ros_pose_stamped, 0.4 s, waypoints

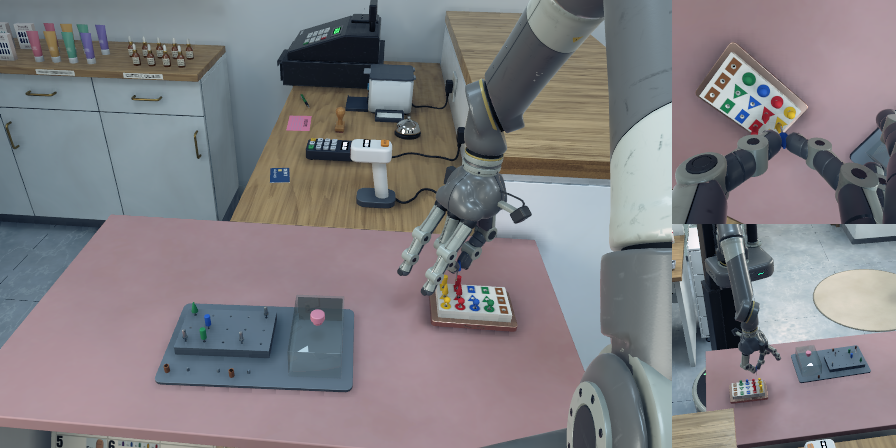R 610 -144 130, -2 7 -100, -33 94 7, 2, tips 0 -14 175, 30 97 176, 0 11 178, -30 97 176. Base. Camera -74 253 697, 81 -21 -55, -24 -97 1
pose: {position: {x: 0.6097, y: -0.1445, z: 0.1300}, orientation: {x: 0.167, y: -0.985, z: -0.037, w: 0.006}}
gripper: {position: 0.0024}
thumb: {thumb_x: 0.0000, thumb_y: -0.0144, thumb_z: 0.1754}
index: {index_x: 0.0303, index_y: 0.0971, index_z: 0.1757}
middle: {middle_x: 0.0000, middle_y: 0.0113, middle_z: 0.1778}
ring: {ring_x: -0.0303, ring_y: 0.0971, ring_z: 0.1758}
base: {forward: 0.0000, left: 0.0000, turn_left: 0.000}

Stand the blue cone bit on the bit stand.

pose: {position: {x: 0.6117, y: -0.1862, z: 0.0944}, orientation: {x: 0.166, y: -0.985, z: -0.035, w: 0.005}}
gripper: {position: 0.0000}
thumb: {thumb_x: 0.0000, thumb_y: -0.0080, thumb_z: 0.1731}
index: {index_x: 0.0303, index_y: 0.0967, index_z: 0.1759}
middle: {middle_x: 0.0000, middle_y: 0.0005, middle_z: 0.1735}
ring: {ring_x: -0.0303, ring_y: 0.0967, ring_z: 0.1760}
